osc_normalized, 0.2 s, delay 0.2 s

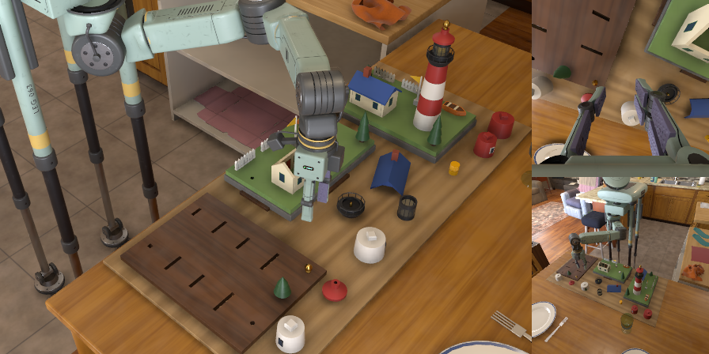R 804 5 139, -1 0 -100, -37 93 0, 45. Base. Camera 1314 -698 996, -49 55 -68, 75 66 0

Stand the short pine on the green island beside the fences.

[0.083, -0.284, -0.076, 0.006, -0.007, -0.152, 0.20, 0.000, 0.000, 0.000]
